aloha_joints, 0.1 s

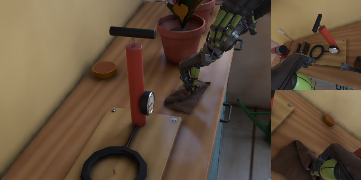R joints 22 40 -38 117 9 -107 88, 430 -281 33, -2 1 -100, 63 -77 -2, 0, tips 14 41 126, 19 53 126, 4 50 127, -13 47 122, -28 49 109. L joints 110 4 -89 104 73 -94 98, 418 -85 305, 0 0 -100, -100 0 0, 96, tips 15 12 123, 21 -106 124, 4 -106 125, -13 -107 122, -28 -104 102. Torso joints 459. Camera 910 589 700, -26 -79 -56, -93 35 -6
[1.915, 0.077, -1.549, 1.809, 1.278, -1.639, 1.717, 1.00, 0.015, 0.012, 0.123, 0.021, -0.106, 0.124, 0.004, -0.106, 0.125, -0.013, -0.107, 0.122, -0.028, -0.104, 0.102, 0.384, 0.692, -0.669, 2.040, 0.149, -1.871, 1.527, 0.00, 0.014, 0.041, 0.126, 0.019, 0.053, 0.126, 0.004, 0.050, 0.127, -0.013, 0.047, 0.122, -0.028, 0.049, 0.109, 0.459]

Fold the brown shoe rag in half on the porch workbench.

[1.916, 0.078, -1.549, 1.809, 1.278, -1.639, 1.717, 1.00, 0.015, 0.012, 0.123, 0.021, -0.106, 0.124, 0.004, -0.106, 0.125, -0.013, -0.107, 0.122, -0.028, -0.104, 0.102, 0.373, 0.690, -0.674, 2.032, 0.139, -1.857, 1.534, 0.00, 0.018, 0.067, 0.116, 0.019, 0.037, 0.120, 0.005, 0.041, 0.122, -0.013, 0.047, 0.122, -0.028, 0.049, 0.109, 0.459]
